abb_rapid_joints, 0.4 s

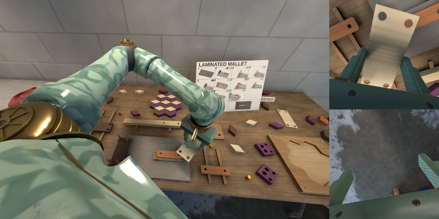R joints 106 85 -109 118 -123 98 -107, 368 -416 144, 0 0 -100, 93 36 0, 110. L joints 98 36 -105 124 110 -92 117, 367 121 125, 1 -1 -100, -1 100 -1, 57. Torso joints 356. Base. Camera 120 53 554, 52 46 -72, 67 -75 0
T_ROB_R: MoveAbsJ [105.7,84.6,-108.5,118.2,-123.2,98.2,-107.2], vmax, fine, tool0;
T_ROB_R: g_MoveTo 110.0;
T_ROB_L: MoveAbsJ [98.5,36.0,-105.4,124.0,110.2,-91.8,116.7], vmax, fine, tool0;
T_ROB_L: g_MoveTo 57.4;
Set_torso [356.3];
Set_base [0.0,0.0,0.0];

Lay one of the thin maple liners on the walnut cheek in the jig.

T_ROB_R: MoveAbsJ [105.7,84.6,-108.5,118.3,-123.3,98.3,-107.1], vmax, fine, tool0;
T_ROB_L: g_MoveTo 47.4;
Set_base [-12.6,14.4,13.4];
